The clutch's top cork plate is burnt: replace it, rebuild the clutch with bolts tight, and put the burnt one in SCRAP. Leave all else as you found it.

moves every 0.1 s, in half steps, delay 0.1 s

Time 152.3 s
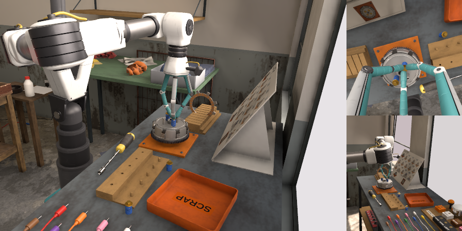C523 R504595463500600500409500460006t500492697i509506698m490504698e440527398

Ri486491494
R499496502500506500500t500505498i491494496m510496496
R499494502500530500500t500495501i501499500m500502499
R499494502500558500500t500489502i507503501m494505501
R499496504500580500500t500489502i509505501m492506501
R499500504500584500500i507504501e494488498
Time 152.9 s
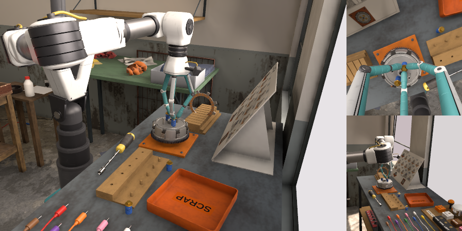C523 R504594463500600500403500476017t500484699i513507699m487507699e440527398

R499508504500564500500m498502501
R499516502
R499520502
R499520502
R500514503
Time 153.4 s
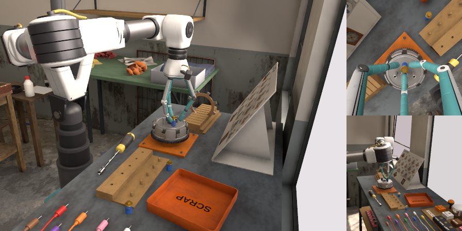C523 R504597463500600500401500510027t500480699i517510699m483510700e440526398

Rt500501500
hold
hold
Rt500503500i498499500m503498499
Rt500508500i493496500m505497499
R498498503t500505500i491495500m505497500
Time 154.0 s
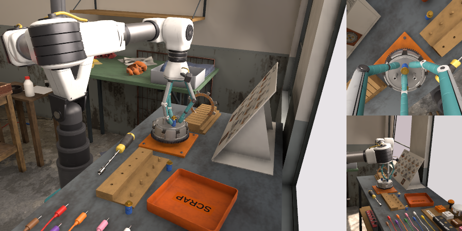C523 R505598463500600500401500510025t500482699i517510699m484510700e440527398

R498498503t500505500i496498500m504498500
Rt500501500i499500500m500499500
Rt500506498i493496497m506496497
Rt500509496i487493494m512493495
Ri487493495
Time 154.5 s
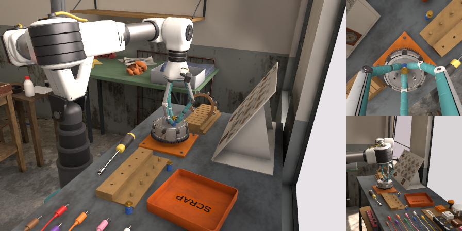C523 R504598463500600500401500510013t500488699i512507700m488507699e440527398

Rt500508497
R499494504
R499492504
R500490503
R499488502
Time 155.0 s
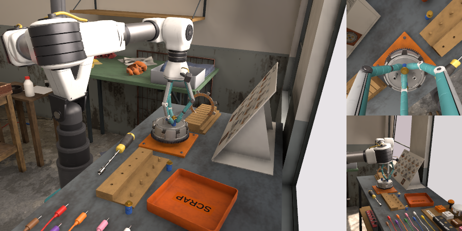C523 R504598463500600500401500510012t500489699i511506699m489507699e440527398

R499488502
R498486503
R499480504
R499472504
R500458503m512495496
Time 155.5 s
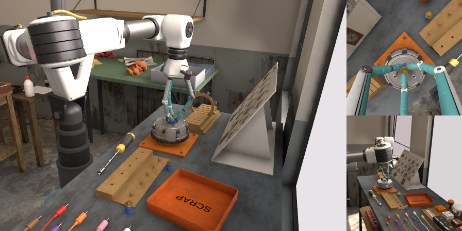C523 R504596463500600500401500510012t500489699i511506699m489507699e440526398

R499448502498504499500
R502450491500522500500
R503460480500548500500e485476493
R507478455500582500500e475482486
R512496436499610502500e471486482
